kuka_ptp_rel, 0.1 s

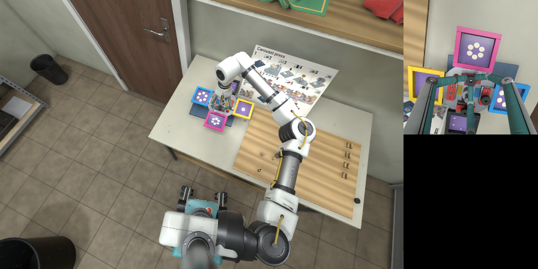R joints 96 20 -80 70 -94 99 170, 637 -19 103, 0 -1 -100, 52 86 0, 21, tips 0 -16 198, 15 8 199, -15 8 199. Torso joints 259. Base. Camera 139 3 957, 35 6 -93, 16 -99 0

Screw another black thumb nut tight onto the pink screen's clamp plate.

PTP_REL {A1 0.04, A2 0.07, A3 0.01, A4 0.06, A5 0.08, A6 0.04, A7 -1.46}
GRIP(7.0)
SET_thumb({thumb_x 0.0, thumb_y -3.5, thumb_z 1.5})
SET_index({index_x 5.5, index_y 2.5, index_z 2.5})
SET_middle({middle_x -6.0, middle_y 3.9, middle_z 2.0})
